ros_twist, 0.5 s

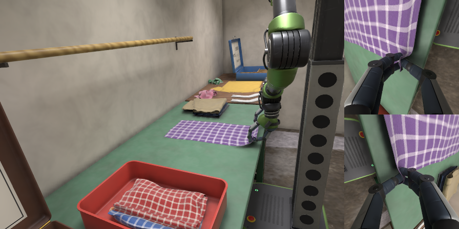R 152 -21 34, 56 0 -83, 83 1 56, 0, tips 0 -1 144, 12 3 147, -12 4 147. L 152 196 34, 56 0 -83, -83 -1 -56, 0, tips 0 4 144, 12 -6 148, -12 -5 147. Base. Camera 41 1173 521, 45 -83 -33, -89 -45 -10

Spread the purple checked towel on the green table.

right_twist: {linear: {x: -0.001, y: 0.000, z: -0.001}, angular: {x: 0.01, y: 0.01, z: 0.00}}
right_gripper: {position: 0.000}
right_thumb: {thumb_x: 0.000, thumb_y: 0.000, thumb_z: 0.000}
right_index: {index_x: 0.000, index_y: 0.000, index_z: 0.000}
right_middle: {middle_x: 0.000, middle_y: 0.000, middle_z: 0.000}
left_twist: {linear: {x: -0.002, y: 0.000, z: -0.001}, angular: {x: -0.01, y: 0.01, z: 0.00}}
left_gripper: {position: 0.000}
left_thumb: {thumb_x: 0.000, thumb_y: 0.000, thumb_z: 0.000}
left_index: {index_x: 0.000, index_y: 0.000, index_z: 0.000}
left_middle: {middle_x: 0.000, middle_y: 0.000, middle_z: 0.000}
cmd_vel: {linear: {x: 0.000, y: 0.000}, angular: {z: 0.000}}
